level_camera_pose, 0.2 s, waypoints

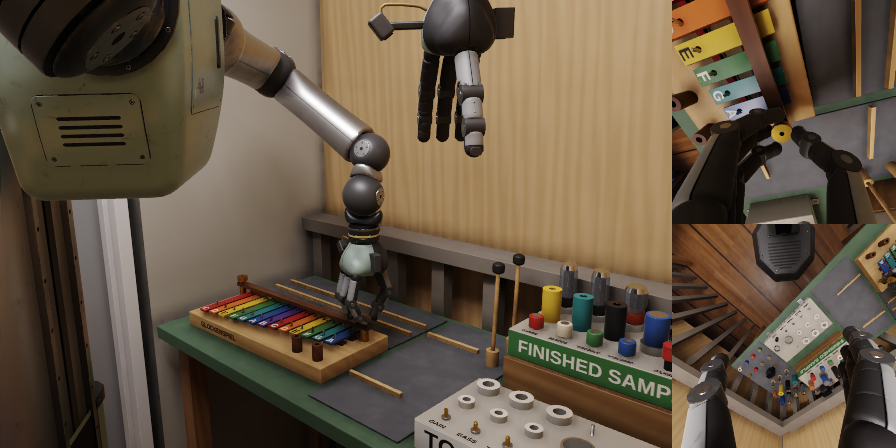R 132 65 678, 0 100 0, -4 0 100, 126, tips 0 -75 145, 23 74 147, 0 74 147, -23 74 147. L 46 446 1099, 1 100 0, 91 -1 41, 19, tips 0 17 144, 23 -9 144, 0 -20 147, -23 -8 144. Base. Camera 531, -1 24 97, 100 3 0
R533516420500600500496500600126t500500500i500500500m500500500r500500500 L511611525501600500591499541019t500500500i500500500m500500500r500500500 B500500500

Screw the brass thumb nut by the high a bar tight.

L511611525501600500591500458004t500487495i500501500m500515495 B499500500
